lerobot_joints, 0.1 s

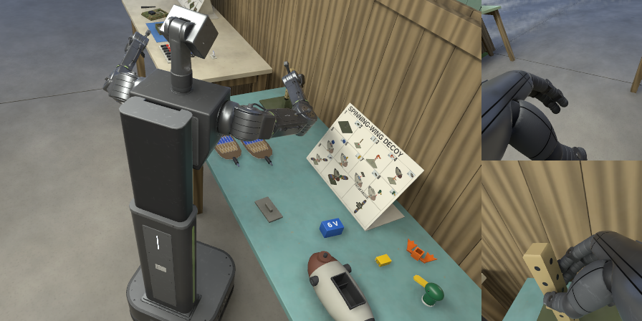R joints 64 31 -62 63 26 -39 112, 776 -208 975, 59 56 -58, 67 -74 -3, 14, tips 13 25 104, 20 50 105, 5 51 105, -9 36 47, -18 35 42. L joints 47 41 -14 61 6 -69 93, 658 566 966, 58 -1 -82, -1 -100 0, 50, tips 12 -7 104, 20 -70 105, 6 -70 105, -8 -34 55, -18 -33 50. Torso joints 727. Base. Camera -837 -473 1888, 71 21 -67, 35 -93 8
{"right_j1.pos": 63.7, "right_j2.pos": 30.9, "right_j3.pos": -61.7, "right_j4.pos": 63.1, "right_j5.pos": 26.1, "right_j6.pos": -38.9, "right_j7.pos": 112.4, "right_grip.pos": 17, "right_thumb_x.pos": 13.4, "right_thumb_y.pos": 24.5, "right_thumb_z.pos": 104.5, "right_index_x.pos": 20.0, "right_index_y.pos": 50.5, "right_index_z.pos": 105.4, "right_middle_x.pos": 5.5, "right_middle_y.pos": 51.4, "right_middle_z.pos": 104.9, "right_ring_x.pos": -8.8, "right_ring_y.pos": 35.9, "right_ring_z.pos": 46.6, "right_little_x.pos": -18.4, "right_little_y.pos": 35.1, "right_little_z.pos": 42.4, "left_j1.pos": 46.9, "left_j2.pos": 40.8, "left_j3.pos": -13.8, "left_j4.pos": 61.2, "left_j5.pos": 6.1, "left_j6.pos": -69.1, "left_j7.pos": 93.5, "left_grip.pos": 62, "left_thumb_x.pos": 12.3, "left_thumb_y.pos": -7.4, "left_thumb_z.pos": 104.0, "left_index_x.pos": 19.9, "left_index_y.pos": -70.0, "left_index_z.pos": 105.2, "left_middle_x.pos": 5.7, "left_middle_y.pos": -70.4, "left_middle_z.pos": 105.5, "left_ring_x.pos": -8.3, "left_ring_y.pos": -34.0, "left_ring_z.pos": 55.3, "left_little_x.pos": -17.9, "left_little_y.pos": -33.1, "left_little_z.pos": 49.9, "t1.pos": 726.8, "forward.pos": 0.0, "left.pos": 0.0, "turn_left.pos": 0.0}

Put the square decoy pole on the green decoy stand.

{"right_j1.pos": 63.0, "right_j2.pos": 30.4, "right_j3.pos": -61.6, "right_j4.pos": 62.5, "right_j5.pos": 24.9, "right_j6.pos": -38.4, "right_j7.pos": 113.0, "right_grip.pos": 0, "right_thumb_x.pos": 16.4, "right_thumb_y.pos": 44.8, "right_thumb_z.pos": 97.4, "right_index_x.pos": 17.6, "right_index_y.pos": 36.8, "right_index_z.pos": 99.7, "right_middle_x.pos": 4.5, "right_middle_y.pos": 42.1, "right_middle_z.pos": 100.8, "right_ring_x.pos": -9.0, "right_ring_y.pos": 36.1, "right_ring_z.pos": 46.3, "right_little_x.pos": -18.0, "right_little_y.pos": 35.1, "right_little_z.pos": 42.3, "left_j1.pos": 46.9, "left_j2.pos": 40.8, "left_j3.pos": -13.8, "left_j4.pos": 61.2, "left_j5.pos": 6.1, "left_j6.pos": -69.1, "left_j7.pos": 93.5, "left_grip.pos": 62, "left_thumb_x.pos": 12.4, "left_thumb_y.pos": -7.5, "left_thumb_z.pos": 104.0, "left_index_x.pos": 19.5, "left_index_y.pos": -70.2, "left_index_z.pos": 104.9, "left_middle_x.pos": 5.8, "left_middle_y.pos": -70.4, "left_middle_z.pos": 105.5, "left_ring_x.pos": -8.3, "left_ring_y.pos": -34.2, "left_ring_z.pos": 55.5, "left_little_x.pos": -17.7, "left_little_y.pos": -33.1, "left_little_z.pos": 50.0, "t1.pos": 726.8, "forward.pos": 0.0, "left.pos": 0.2, "turn_left.pos": 0.0}
